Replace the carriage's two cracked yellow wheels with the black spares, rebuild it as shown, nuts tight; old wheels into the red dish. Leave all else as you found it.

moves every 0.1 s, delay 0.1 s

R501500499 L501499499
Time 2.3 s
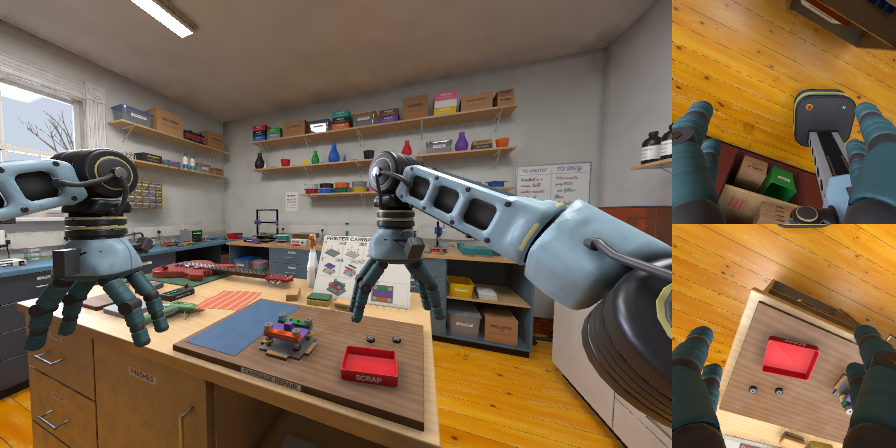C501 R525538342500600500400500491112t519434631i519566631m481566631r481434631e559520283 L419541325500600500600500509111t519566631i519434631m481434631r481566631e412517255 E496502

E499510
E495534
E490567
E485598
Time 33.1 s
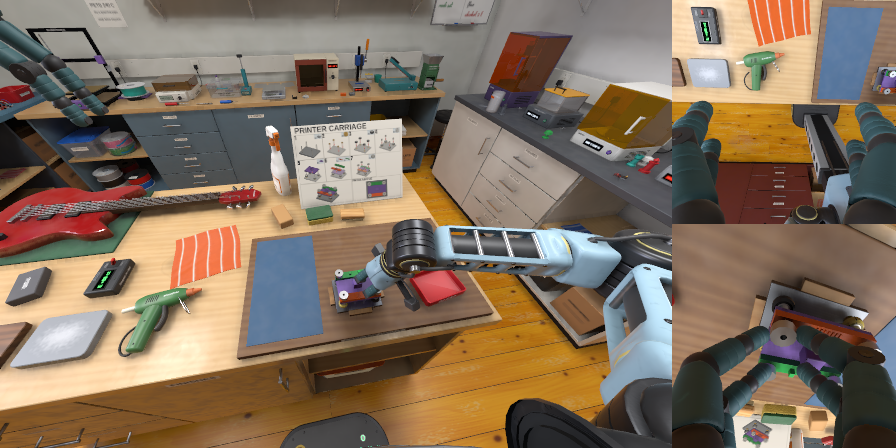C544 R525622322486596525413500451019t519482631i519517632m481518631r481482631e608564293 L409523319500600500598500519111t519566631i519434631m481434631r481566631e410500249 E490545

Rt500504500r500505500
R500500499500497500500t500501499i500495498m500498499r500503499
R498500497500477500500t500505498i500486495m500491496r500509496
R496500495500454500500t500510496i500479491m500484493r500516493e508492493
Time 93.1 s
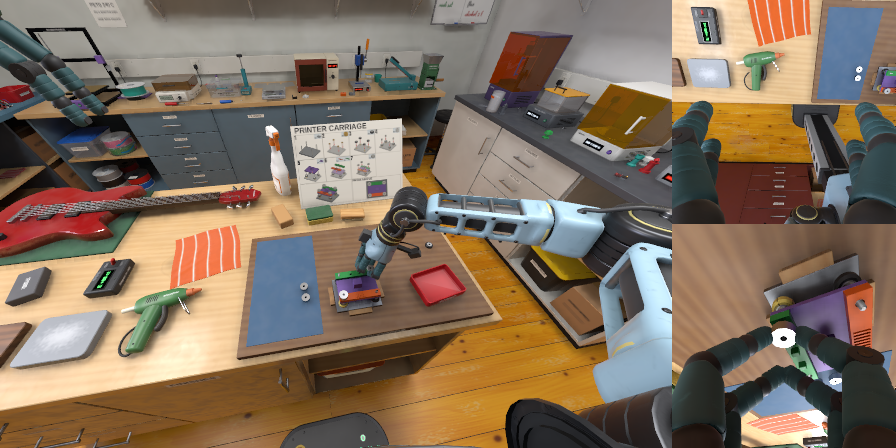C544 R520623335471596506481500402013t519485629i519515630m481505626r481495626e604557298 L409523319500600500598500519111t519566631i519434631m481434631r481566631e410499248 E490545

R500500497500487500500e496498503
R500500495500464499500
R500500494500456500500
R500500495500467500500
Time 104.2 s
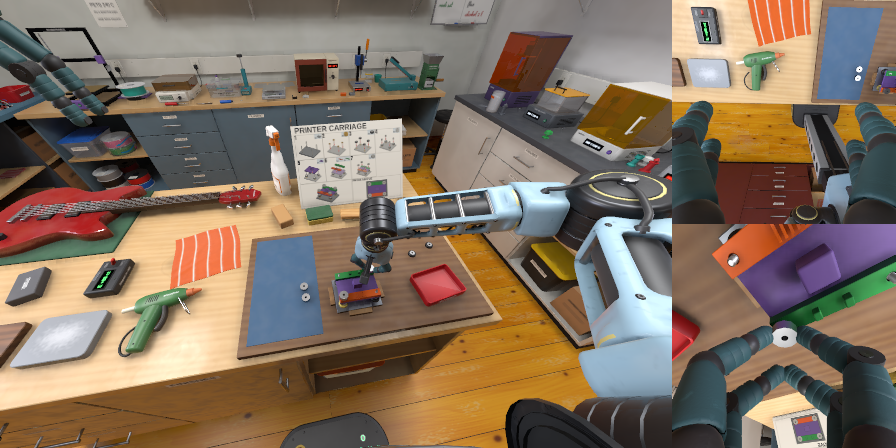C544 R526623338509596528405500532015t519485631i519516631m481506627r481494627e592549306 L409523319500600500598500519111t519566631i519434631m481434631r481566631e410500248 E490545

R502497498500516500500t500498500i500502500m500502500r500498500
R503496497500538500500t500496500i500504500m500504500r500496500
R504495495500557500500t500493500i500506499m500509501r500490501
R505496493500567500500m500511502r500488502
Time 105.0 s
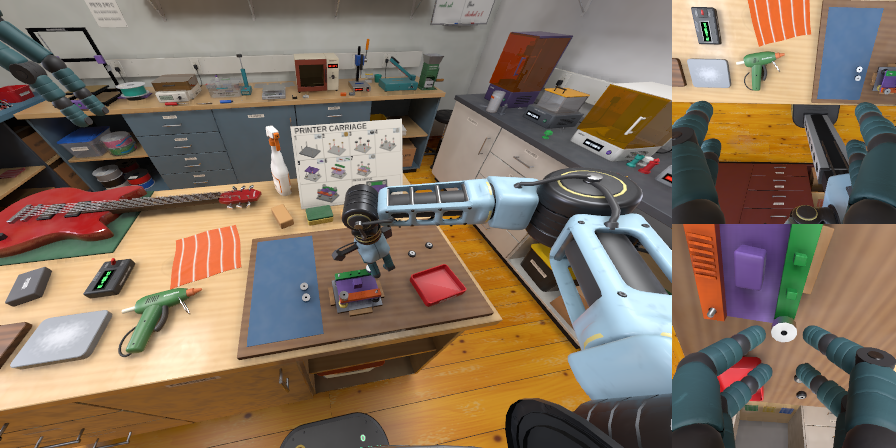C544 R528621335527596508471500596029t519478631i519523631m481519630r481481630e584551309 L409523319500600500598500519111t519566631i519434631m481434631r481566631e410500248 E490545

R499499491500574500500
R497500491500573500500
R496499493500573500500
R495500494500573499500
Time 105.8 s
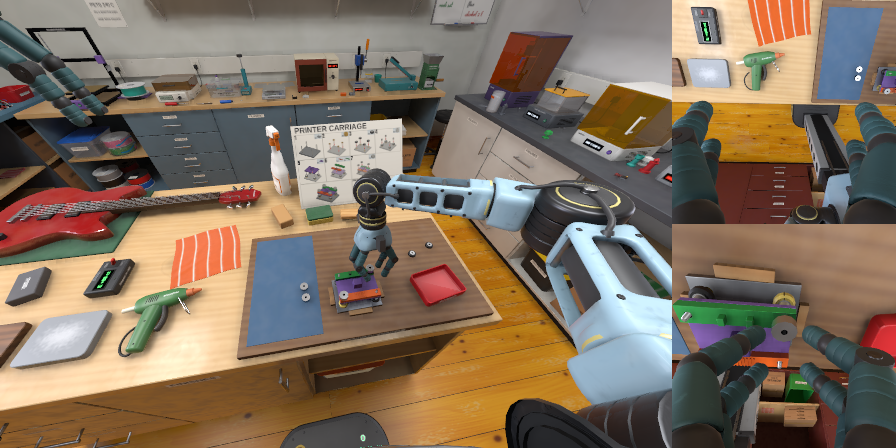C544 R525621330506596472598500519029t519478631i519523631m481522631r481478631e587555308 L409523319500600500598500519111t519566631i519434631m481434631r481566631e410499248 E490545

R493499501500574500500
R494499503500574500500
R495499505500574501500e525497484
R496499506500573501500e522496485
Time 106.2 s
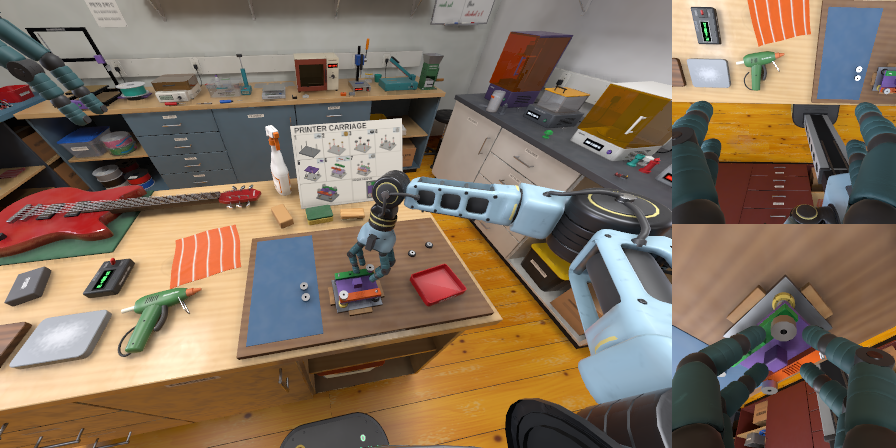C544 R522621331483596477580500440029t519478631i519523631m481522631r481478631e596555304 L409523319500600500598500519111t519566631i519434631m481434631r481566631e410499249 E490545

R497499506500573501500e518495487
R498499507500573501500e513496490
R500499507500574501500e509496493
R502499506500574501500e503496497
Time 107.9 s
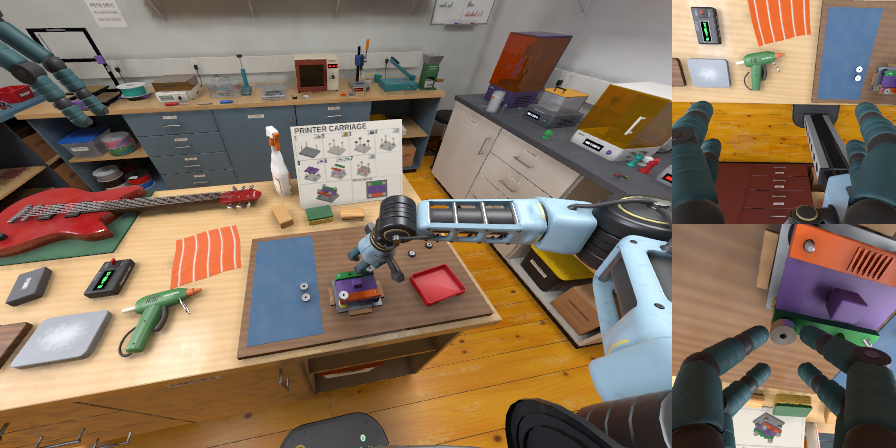C544 R522622338487596526410500457021t519482631i519519631m481518631r481482631e601555300 L409523319500600500598500519111t519566631i519434631m481434631r481566631e409500249 E490545

R501500499t500505500i500495500m500495500r500505500
R500500499500496500500t500503499i500495499m500496499r500504499
R498500497500477500500t500507497i500488495m500490496r500510496
R496501495500454500500t500512494i500480491m500484492r500516492
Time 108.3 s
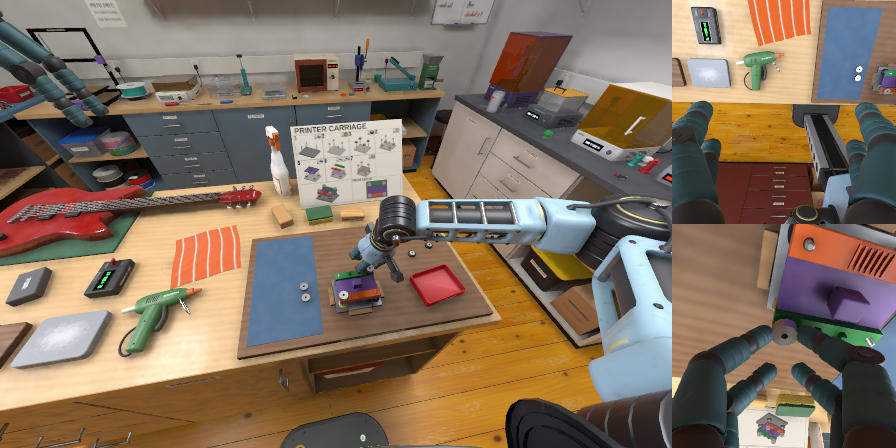C544 R522622338487596526410500457017t519484632i519517632m481514631r481486631e601555300 L409523319500600500598500519111t519566631i519434631m481434631r481566631e409500249 E490545

R496501494500437500500t500513494i500479490m500485492r500515492e508497494
R496500492500429500500t500514494i500478490m500488494r500512494
R498499492500426500500i500479491
R499499491500425501500
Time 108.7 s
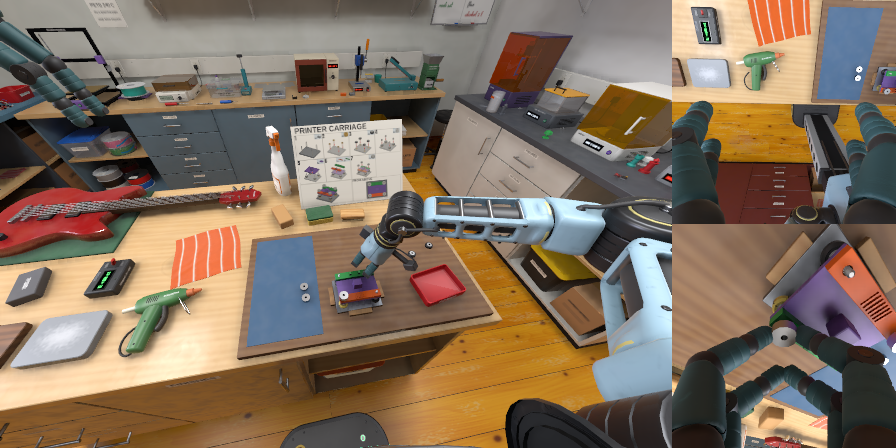C544 R521623336476596514450500413015t519485630i519516631m481506627r481494627e603554299 L409523319500600500598500519111t519566631i519434631m481434631r481566631e409500248 E490545

R500499491500425501500m500490495
R502500491500425501500
R504499492500425501500
R505499493500425501500e476502516
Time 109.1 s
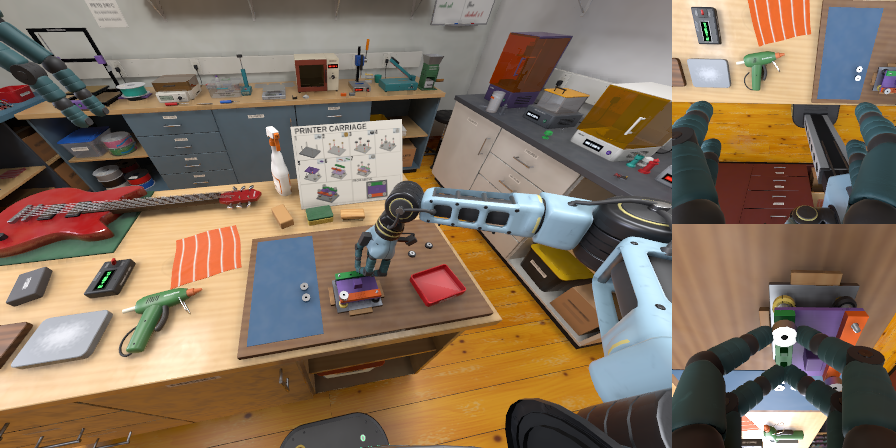C544 R521623333474596488541499409015t519485630i519516631m481506627r481494627e599556302 L409523319500600500598500519111t519566631i519434631m481434631r481566631e410500249 E490545

R507499494500425501500e473499517
R508500495500425500500
R508500497500425500500
R509500499500425500500
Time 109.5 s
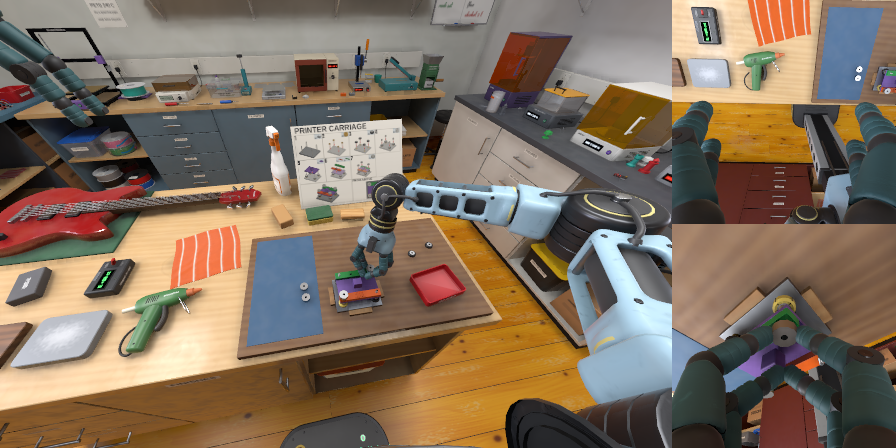C544 R523623330492596472596500471015t519485630i519516631m481506627r481494627e591556307 L409523319500600500598500519111t519566631i519434631m481434631r481566631e410500249 E490545

R508499501500425500500
R508499502500425500500
R507499504500425500500e481492508
R506500505500424499500
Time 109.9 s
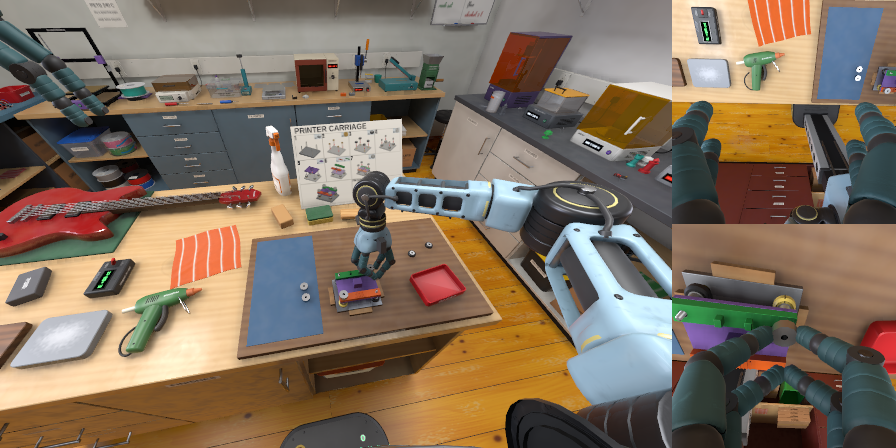C544 R526623331515596475585500552015t519485630i519516631m481506627r481494627e584555310 L409523319500600500598500519111t519566631i519434631m481434631r481566631e410500249 E490545

R505499507500425499500
R503499507500425499500
R501500508500425500500
R499500508500425500500
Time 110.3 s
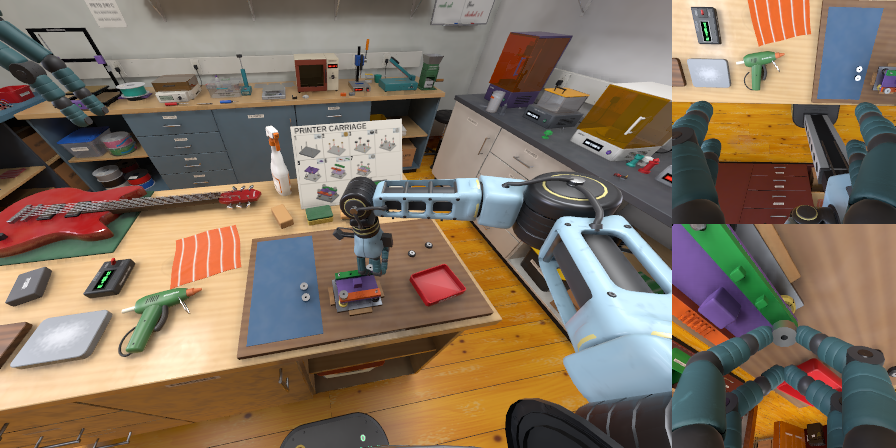C544 R528622334529596495517500599015t519485630i519516631m481506627r481494627e583552310 L409523319500600500598500519111t519566631i519434631m481434631r481566631e410500249 E490545

R498500508500425500500
R496499507500425500500
R494499506500425500500e520491491
R493500504500428500500
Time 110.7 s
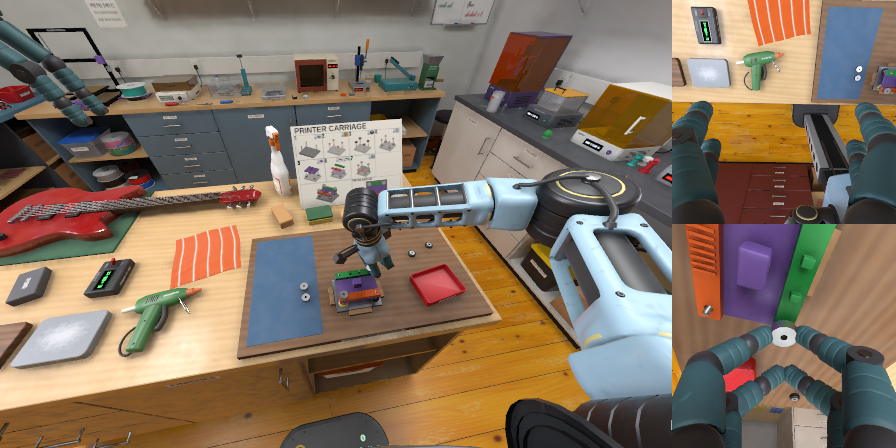C544 R527622337523596518437500578015t519485630i519516631m481506627r481494627e587550308 L409523319500600500598500519111t519566631i519434631m481434631r481566631e409500249 E490545

R495499502501448500500
hold
R499500500500489500500
hold
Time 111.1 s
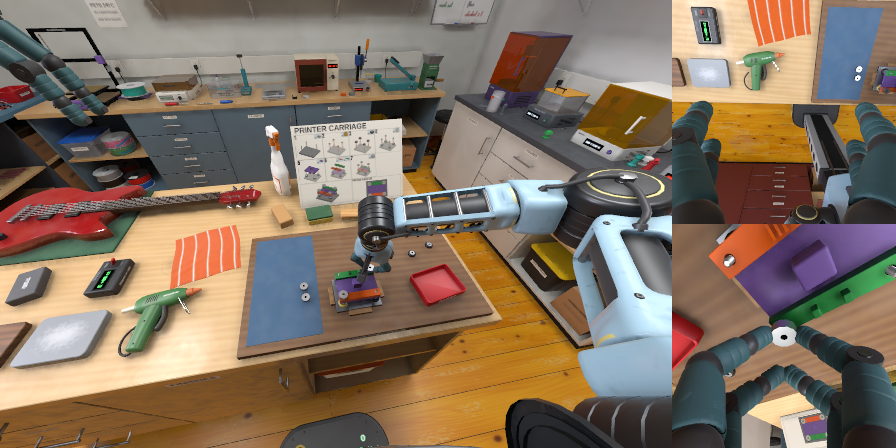C544 R526622338510596528406500535015t519485630i519516631m481506627r481494627e592548306 L409523319500600500598500519111t519566631i519434631m481434631r481566631e409500249 E490545

R500500499
hold
R500499499500501500500t500507498i500489496m500495498r500505498
R500499499500503500500t500499500i500499500m500501500r500501500
R502497498500516500500t500498500i500502500m500502500r500498500
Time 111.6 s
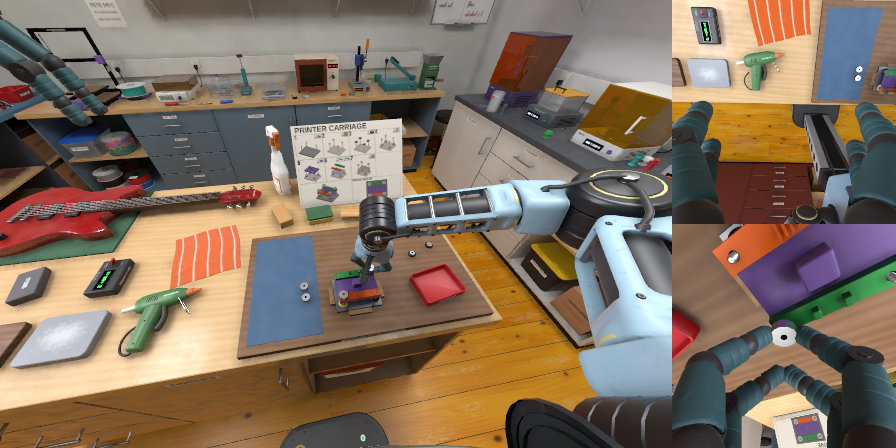C544 R526622338509596527405500532015t519485630i519516631m481506627r481494627e592548306 L409523319500600500598500519111t519566631i519434631m481434631r481566631e410500249 E490545

R504496497500538500500t500496500i500504500m500504500r500496500
R505495495500557500500t500495500i500506500m500508501r500490501
R505496493501568500500t500495500m500511502r500489502
R504497492501572499500t500498501m500510503r500490503
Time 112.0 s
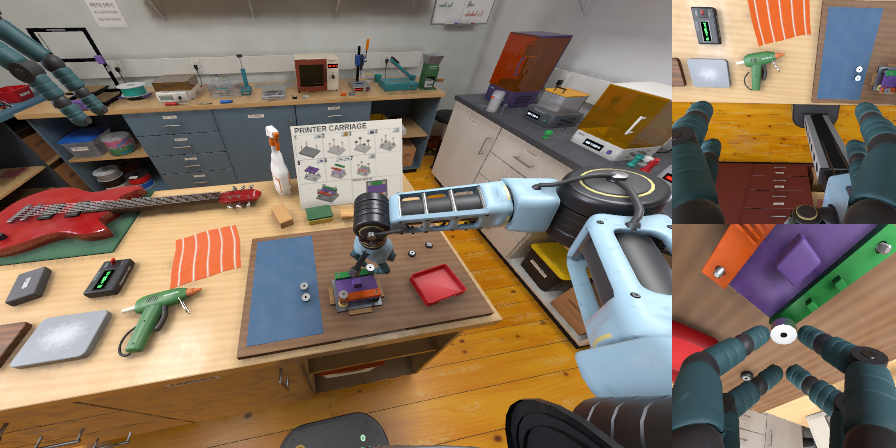C544 R527621338518596523421500562024t519480631i519520631m481511628r481490628e589549307 L409523319500600500598500519111t519566631i519434631m481434631r481566631e410499249 E490545

R504498491500573499500t500499500i500501500m500507502r500493502e483505507
R502499491500573499500m500505502r500495502
R501499490500573500500m500503501r500497501
R499499491501574500500
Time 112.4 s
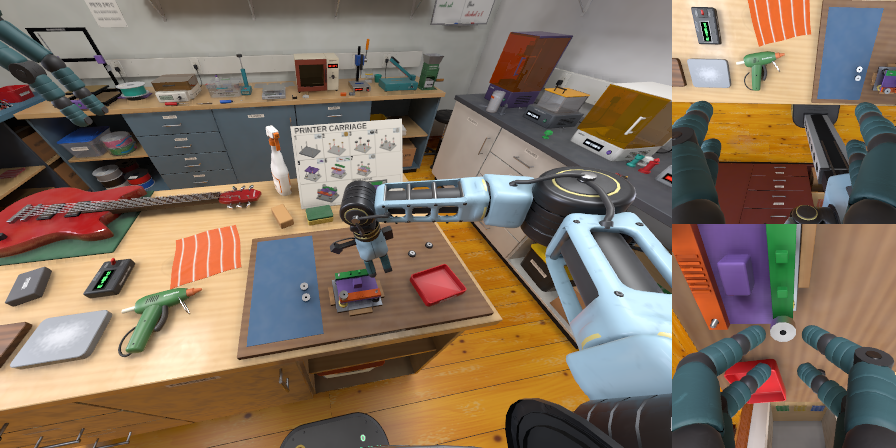C544 R528621334529596499502500600029t519477631i519523631m481521631r481479631e583552310 L409523319500600500598500519111t519566631i519434631m481434631r481566631e410499248 E490545

R497499492501574500500r500499500
R496500492500574500500
R494500494500573500500e510505496
R493500495500573500500e513504495
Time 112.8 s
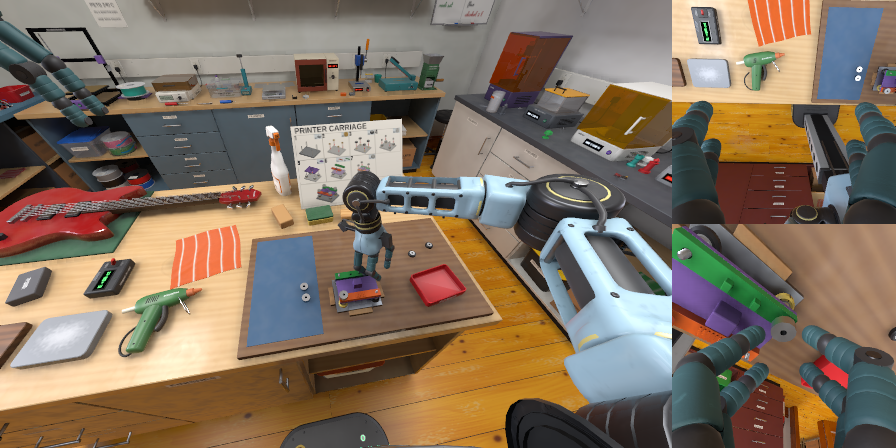C544 R527621331519596478576500565029t519477631i519523631m481522631r481478631e585554309 L409523319500600500598500519111t519566631i519434631m481434631r481566631e410499248 E490545

R493499497500574500500e518503492
R493499498500574500500e523503489
R493499500500574500500e524502488
R493500502499574501500e524501487
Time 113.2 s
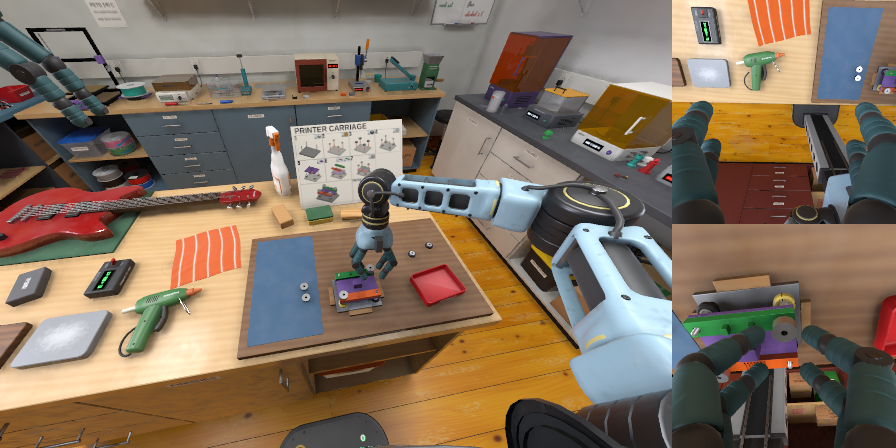C544 R524621330497596472599500487029t519477631i519523631m481522631r481478631e592555306 L409523319500600500598500519111t519566631i519434631m481434631r481566631e409500248 E490545

R493499504500574501500
R494499505500574501500
R496499505500574501500
R498499506499574501500
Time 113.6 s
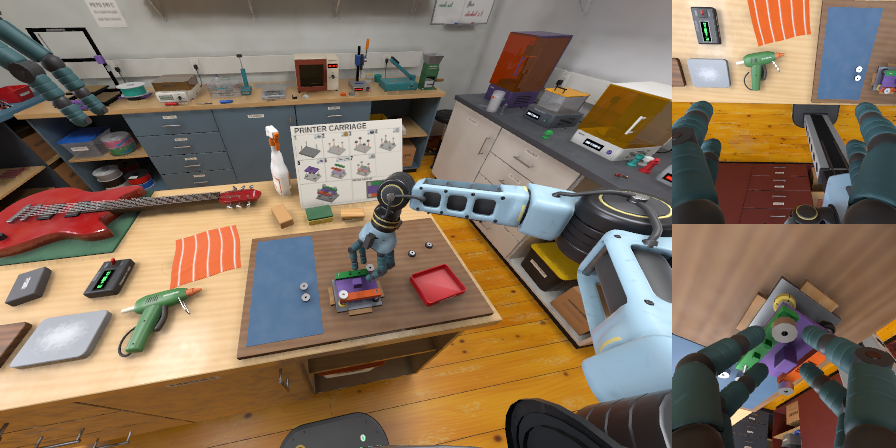C544 R521621332477596484557500418029t519477631i519523631m481522631r481478631e600554301 L409523319500600500598500519111t519566631i519434631m481434631r481566631e410500249 E490545

R499499506499574501500
R500499507500574501500e509495493
R501499507500574501500e503494497
R503500506500574501500
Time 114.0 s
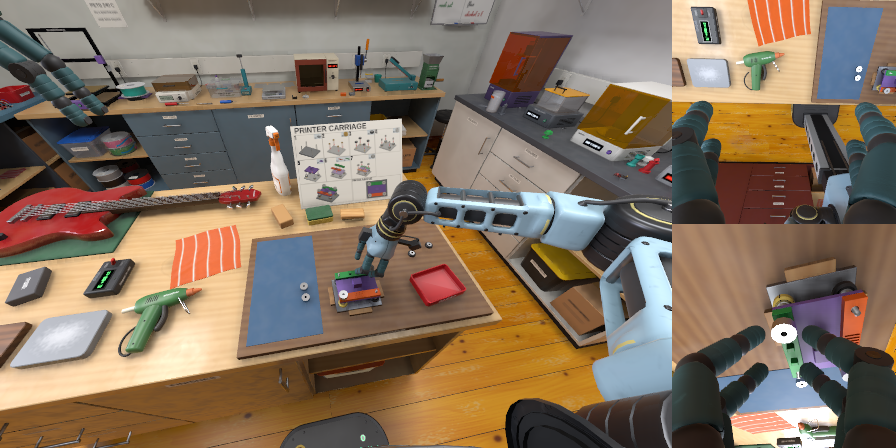C544 R521621335473596507477500403029t519477631i519523631m481522631r481478631e603553298 L409523319500600500598500519111t519566631i519434631m481434631r481566631e409499249 E490545

R505502505500574501500
R505502504501562501500
R503502502501540500500
hold
